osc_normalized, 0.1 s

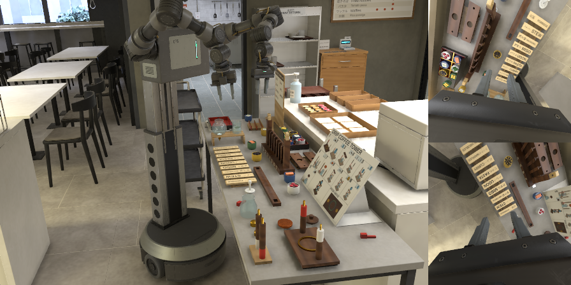R 485 -67 414, 0 17 -99, 81 58 10, 47. L 504 174 398, -3 -3 -100, -44 -90 4, 34. Base. Camera 1722 -1397 855, -66 66 -35, 71 70 -3

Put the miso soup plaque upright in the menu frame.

[0.022, -0.009, -0.127, 0.020, 0.016, -0.115, 0.14, 0.020, -0.009, -0.018, 0.013, -0.007, -0.016, 0.38, 0.000, 0.000, 0.000]
